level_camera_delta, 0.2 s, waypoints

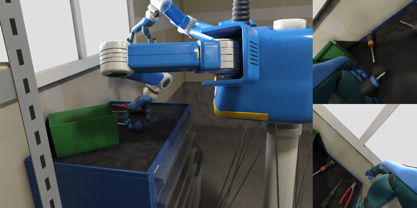R -79 142 1299, 0 100 0, -94 0 33, 96, tips 15 -12 123, 21 106 124, 4 106 125. L -105 438 1095, 0 100 0, 100 0 8, 55, tips 15 -12 125, 21 -82 125, 4 -82 125. Camera 461, -2 31 95, 100 7 0

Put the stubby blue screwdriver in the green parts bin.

R500500500 L500499500499501500486t500488500i500512500m500512500
